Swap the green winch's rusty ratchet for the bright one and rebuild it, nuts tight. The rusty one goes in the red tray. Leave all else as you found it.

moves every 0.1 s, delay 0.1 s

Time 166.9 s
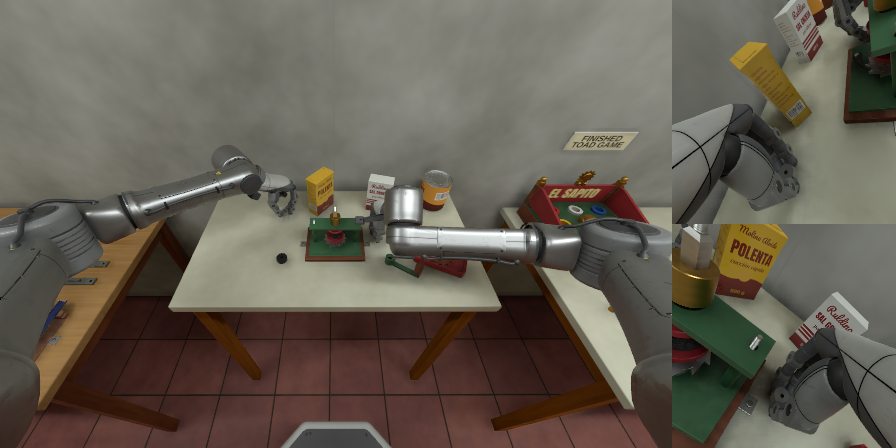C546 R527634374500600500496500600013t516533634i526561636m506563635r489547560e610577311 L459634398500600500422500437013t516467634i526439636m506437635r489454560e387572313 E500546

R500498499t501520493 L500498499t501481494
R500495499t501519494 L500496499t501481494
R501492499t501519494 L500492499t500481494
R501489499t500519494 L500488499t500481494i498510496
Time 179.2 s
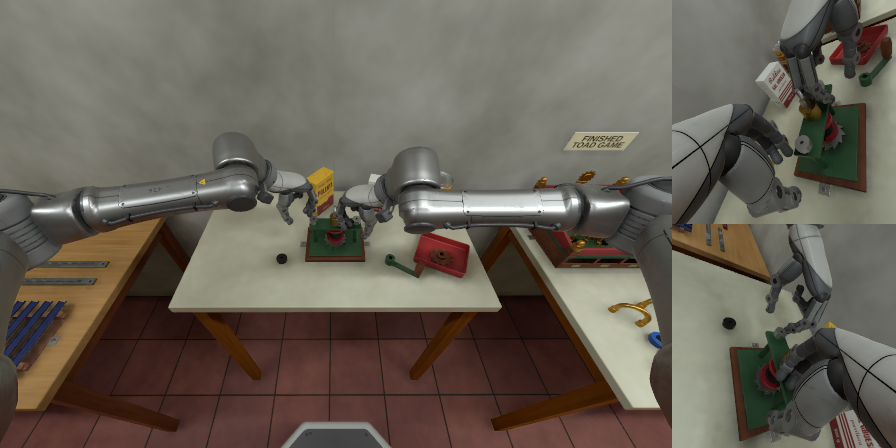C546 R511613361500600499423500564037t514524634i525577635m507577635r489544571e614558314 L477612369500600500424500435038t514476634i526422635m507423635r489457571e380564310 E500546

R525498520501500500500e512488493 L517499470
R527500520 L517500468i501508499
R531500505m499494499 L507501465499495500500i500511499
R533499483i499492500m500499500 L495501461499488499500i500507499m504513497
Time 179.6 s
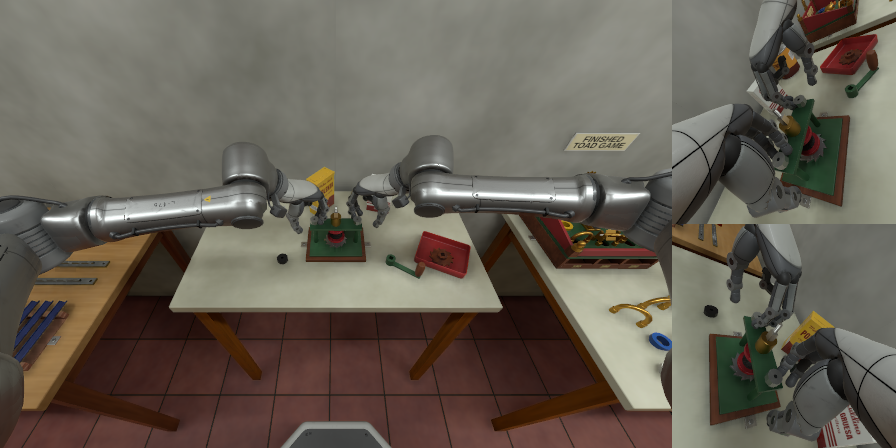C546 R521613367499600500423500564040t514524634i526582636m507578635r489544571e620554309 L482612358500600501427501431047t514476634i526422635m503403638r489457571e380567308 E500546

R515498463i499493500 L477501475499484500500i500501500m504523496e482504483
R487498455i500498500 L460501500498483501500i500498500m502534495e479496482
R465500470i500501500 L468501524499482500500m500507498e493498494
R456501493 L489502535499482500500m500498501
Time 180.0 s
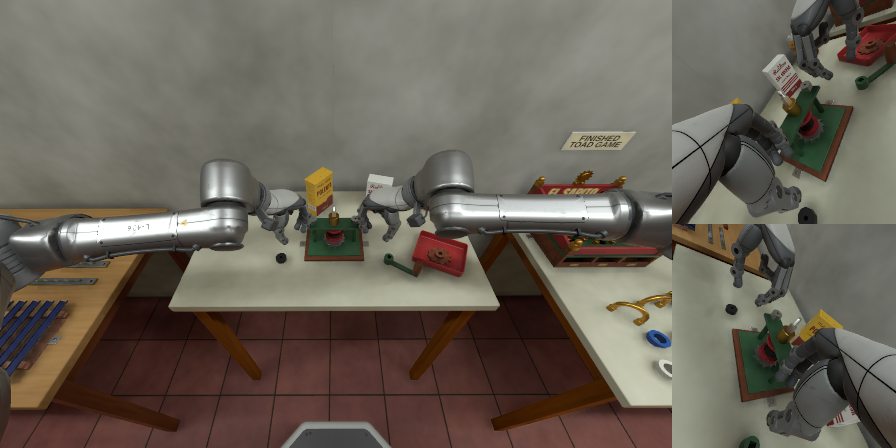C546 R519612355499600501423499564037t514524634i525576635m507577635r489544571e622557309 L470612359500600500447501415035t514477634i526423635m507429633r489457571e374569304 E500546

R467501513 L510501530499482500500m500494502
R485500522 L523499516500481500500
R503498523 L530497500501481501500
R516498522 L534497489502481501500
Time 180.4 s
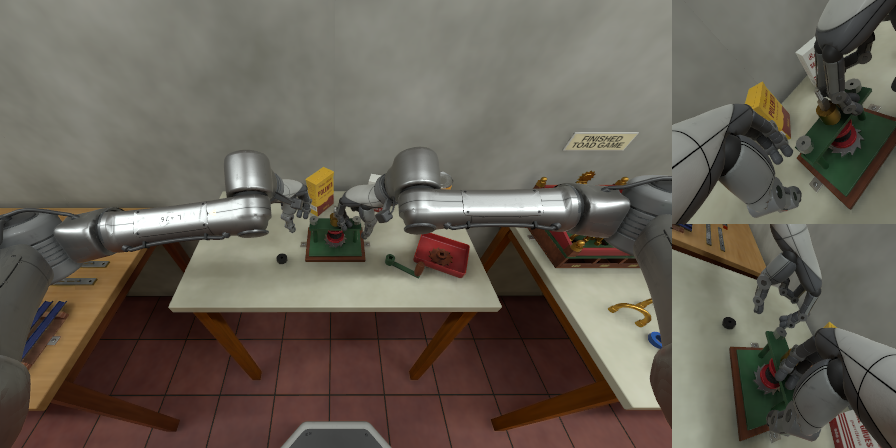C546 R510613361500600500423500564037t514524634i525577635m507577635r489544571e614558314 L477612366500600499472499404037t514476634i526422635m507423635r489457571e386573312 E500546

R522499521 L534498488501482500500
R523499520 L534499490500483500500
R513499514 L524499499500482501500i501506500
R500499508i499496499 L513499507500483500500e527503511
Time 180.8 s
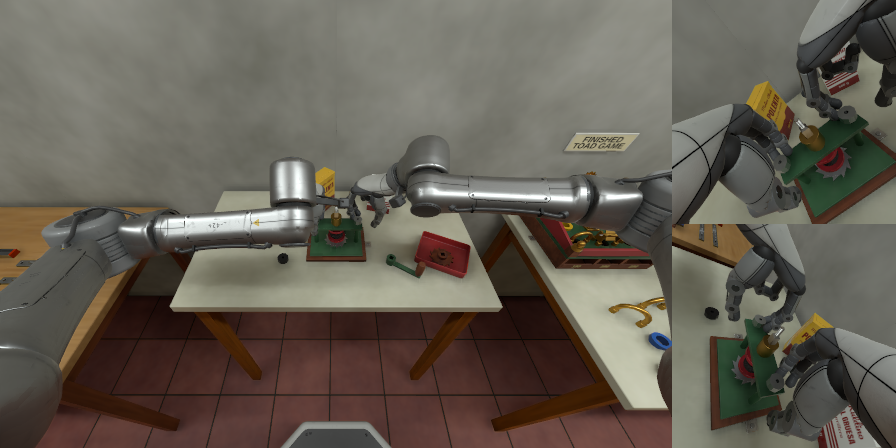C546 R518613370500600500423500564039t514524634i526579636m507578635r489544571e616556313 L488612364500600500501500400040t514476634i526422635m506417636r489457571e403579319 E500546

R487498499501497500500 L496499510500486500500i500501500m501507499
R480498492501493500500 L482498508500489500500m500502500
R483498491500494500500 L483498504501494500500i500499500
Ri500501500 L493499501501498500500m500499500
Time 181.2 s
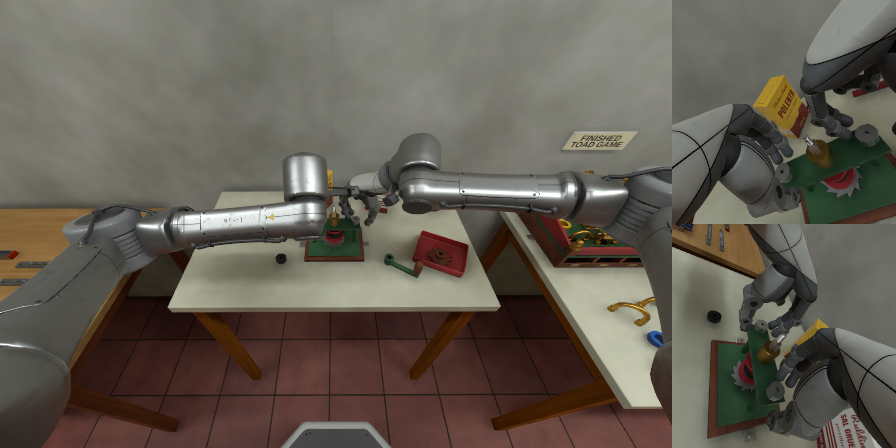C546 R511612368499600500419499558037t514524634i526577635m507578635r489544571e612556316 L484612368500600500517500402037t514476634i526423635m507423635r489457571e404579320 E500546

hold
hold
hold
hold
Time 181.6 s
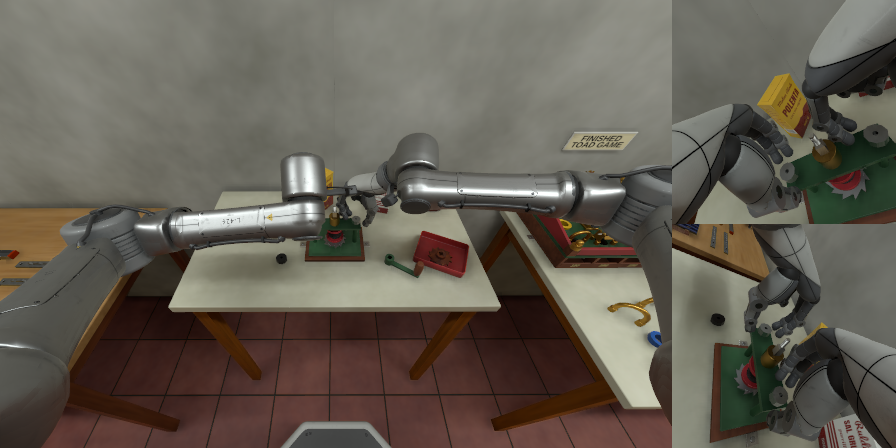C546 R511612368499600500419499558038t514524634i526578635m507578635r489544571e612556316 L484612368500600500518500402038t514476634i526422636m507423635r489457571e403579320 E500546

R499499499 L499499498
R499500499 L499499498
R499500499 L499499499
hold
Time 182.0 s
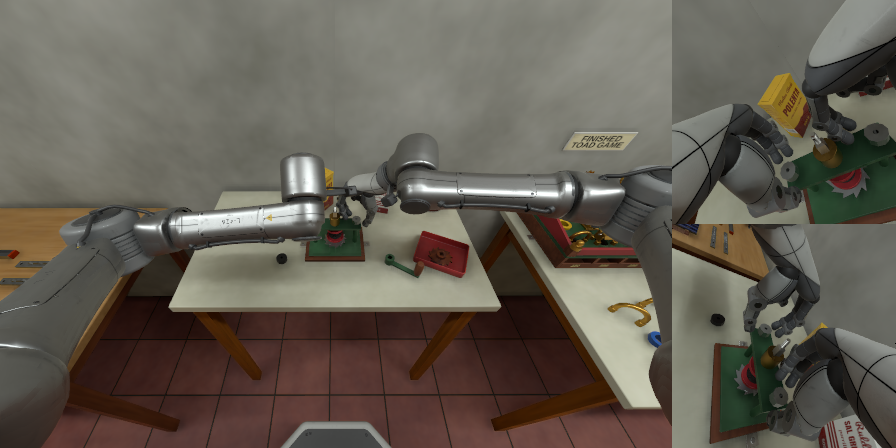C546 R511612368499600500419499558038t514524634i526578635m507578635r489544571e612556316 L483612368500600500518500402038t514476634i526422636m507423635r489457571e403579320 E500546

hold
Rt500501500m500499500 L501501499t500499500i500502500m500501500
R500500499t501504500i500497500m500496500 L502502499t501496500i500505500m500505500
R501500499t501505500i500496500m500495500 Lt501495500i500506500
Rm500495500 Li500506500m500505500
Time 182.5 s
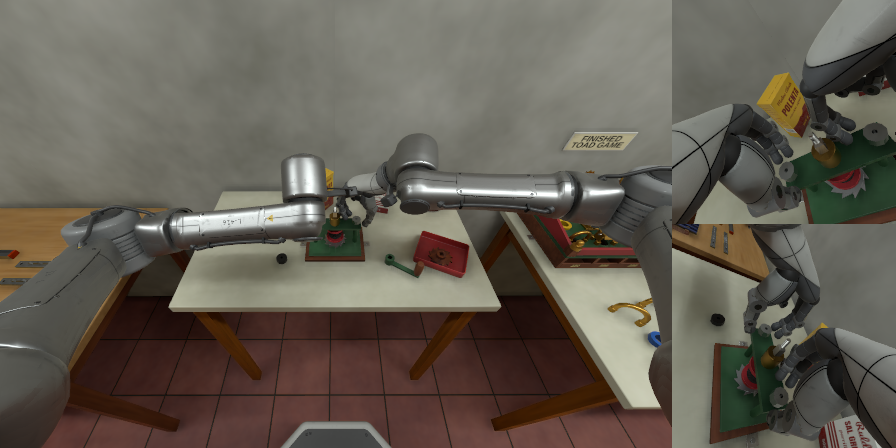C546 R511613368499600500419499558034t515526634i526576635m507575635r489544571e612556316 L484613368500600500518500402032t514474634i526426636m507425635r489457571e404579320 E500546

Rt501504500i500496500m500495500 Lt501496500i500506500m500505500
Rt501504500i500496500m500495500 Lt501497500i500506500m500505500
Ri500496500m500495500 Lt501496500i500506500m500505500
Rt501503500i500496500m500495500 Lt501496500i500506500m500506500
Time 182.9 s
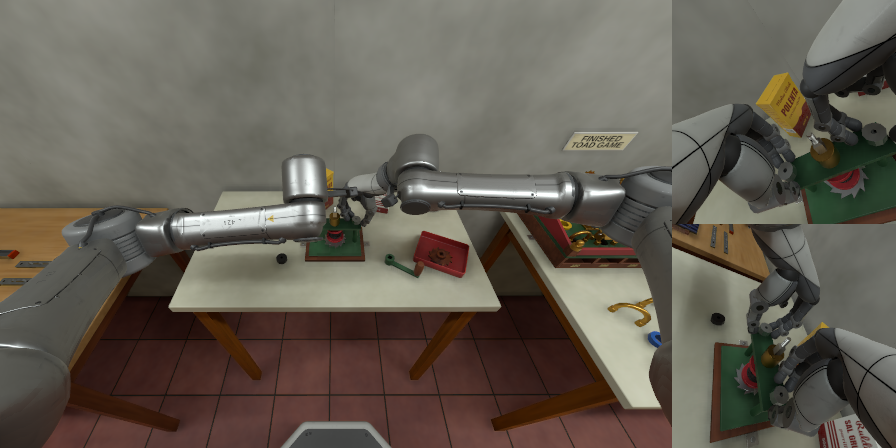C546 R511613368499600500419499558023t515531634i526571635m507569635r489544571e612556316 L484613368500600500518500402021t515470634i526433636m507432635r489457571e404579320 E500546

Rt501504500i500496500m500495500 Li500506500m500506500
Rt500499500i500496500m500495500 Lt501496500i500501499m500500499
Ri500496500m500499500 Lt501488497i498507497m499507497r500500499
Ri500496501 Lt503475491i497513495m499513494r500500497
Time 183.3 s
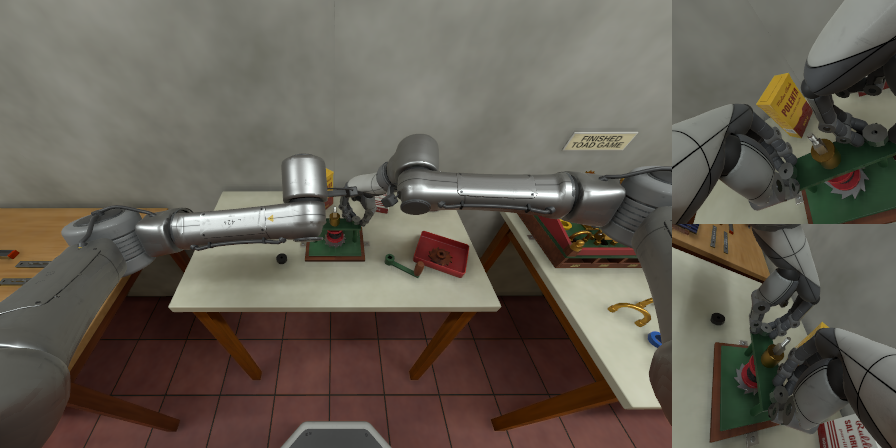C546 R511613368499600500419499558018t515531634i526566635m507565636r489544571e612556316 L484613368500600500518500402016t516467634i526436636m507434636r489457571e404579320 E500546

Ri500496500m500501499 Lt504466484i496519492m499519491
R500499499500502500500t500502500i500499500m500498500 L499499499500502500500t504467485m499518491r500500497
R500499499500510500500t501515496i499494497m499492497r500500498e496504502 L499499499500513500500t504467485i497520492m498519491r500500497
R499500498500519500500t503526491i498489495m499487494r500500497 L499499499500526500500t504467485r500500497
